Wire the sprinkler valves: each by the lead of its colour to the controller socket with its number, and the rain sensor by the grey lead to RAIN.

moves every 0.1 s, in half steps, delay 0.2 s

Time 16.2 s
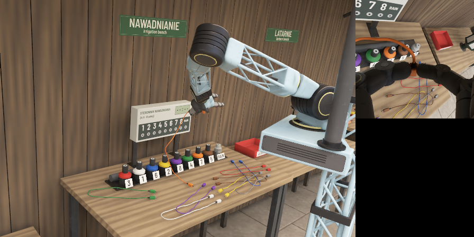C515 R542614697511552585584450520007t500483658i530605672m500513660r470607671e527511549

R508566561499494520500e494490635
R513572568498492521500e490518633
R516580576498492521500e488542634
R518588582497492523500e486564628
R517588584496492525500e486582620
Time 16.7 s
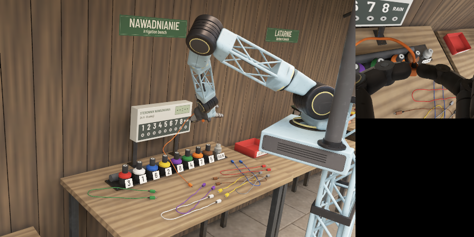C515 R544631713498553585590464524007t500483658i530605672m500513660r470607671e524513580

R518590582496492525500e499576629
R516590581497492523500e515564642
R515594583497492523500e526562643
R512590579495492522500e534568636
R506586569496492520500e536566619
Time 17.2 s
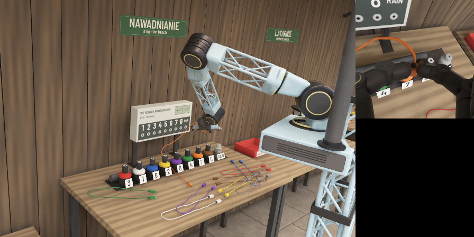C515 R547653734483553583594483530007t500483658i530605672m500513660r470607671e524531612

R499574554498494517500e531560591
R491564538498494512500e522554561
R490542519e512538533
R494518508498498504500e503516511
Rt500518489m500472481e503500506
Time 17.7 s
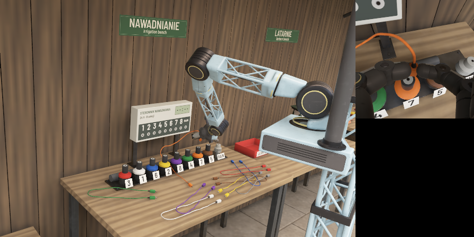C515 R547672748471552580593497536007t500483658i530605672m500513660r470607671e530546631

Rt500515491i500501499m500477485r500499500
R502500501t500511493i500499500m500482489r500498501
Rt500509495i500501499m500486492
R499504497i500504497r500504497
R496516491503500499500i500507496r500506496
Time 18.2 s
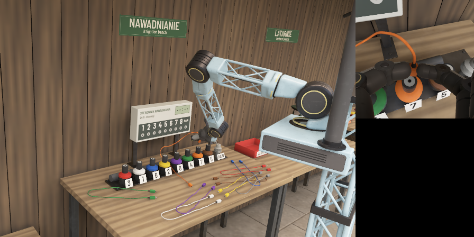C515 R546673749471553580593498536007t500482658i530600675m500513660r470601674e531546632

R495524488
R496520491i500507496m500484491r500507496
R501510498m500485492
hold
hold
